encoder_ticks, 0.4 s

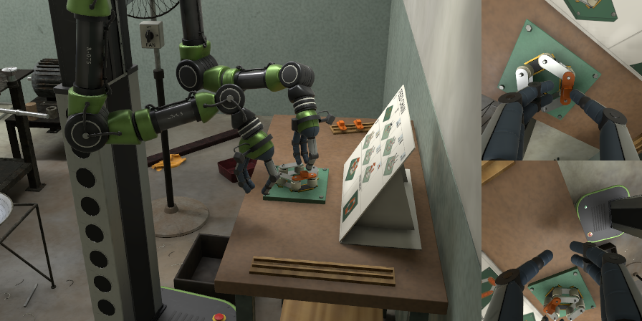R joints -28 -17 121 -24 -71 -141, 386 -108 97, 0 0 -100, -99 17 0, 26, tips 0 -22 145, 12 21 146, -12 21 146. L joints -14 -5 108 25 -71 141, 463 81 90, 0 0 -100, 63 -78 0, 24, tips 0 21 145, 12 -20 147, -12 -20 147. Torso joints 756. Base. Camera 825 -1350 820, -32 84 -44, 94 35 -3
1731,1851,3421,1770,1235,444,26,0,-22,145,12,21,146,-12,21,146,1890,1992,3281,2327,1236,3658,24,0,21,145,12,-20,147,-12,-20,147,756,0,0,2048

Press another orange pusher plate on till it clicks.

1732,1851,3420,1770,1235,443,26,0,-22,145,12,20,146,-12,22,147,2056,1959,3315,2315,1239,3680,25,0,22,145,12,-21,147,-12,-20,147,756,0,0,2048
